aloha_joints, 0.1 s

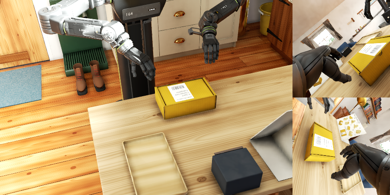R joints 93 50 -92 100 82 -47 2, 586 -144 175, 18 -1 -98, 65 75 11, 62, tips 12 2 104, 18 76 105, 3 76 105, -11 77 102, -23 76 91. L joints 64 62 -79 124 12 -43 71, 550 146 141, 49 -21 -85, -79 30 -53, 61, tips 13 -2 104, 17 -76 105, 4 -76 105, -11 -77 102, -23 -77 91. Torso joints 670. Base. Camera 1609 -421 896, -76 21 -62, 32 95 -7
[1.122, 1.075, -1.370, 2.167, 0.205, -0.746, 1.245, 0.76, 0.013, -0.002, 0.104, 0.017, -0.076, 0.105, 0.004, -0.076, 0.105, -0.011, -0.077, 0.102, -0.023, -0.077, 0.091, 1.624, 0.877, -1.609, 1.746, 1.440, -0.812, 0.041, 0.76, 0.012, 0.002, 0.104, 0.018, 0.076, 0.105, 0.003, 0.076, 0.105, -0.011, 0.077, 0.102, -0.023, 0.076, 0.091, 0.670, 0.000, 0.000, 0.000]

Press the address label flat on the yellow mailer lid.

[1.367, 1.179, -1.480, 2.035, 0.715, -0.555, 0.844, 0.77, 0.013, -0.002, 0.104, 0.017, -0.076, 0.105, 0.004, -0.076, 0.105, -0.010, -0.076, 0.102, -0.023, -0.077, 0.091, 1.641, 0.942, -1.594, 1.765, 1.421, -0.821, 0.049, 0.76, 0.012, 0.002, 0.104, 0.018, 0.076, 0.105, 0.003, 0.076, 0.105, -0.011, 0.077, 0.102, -0.023, 0.078, 0.091, 0.670, 0.000, 0.000, 0.000]
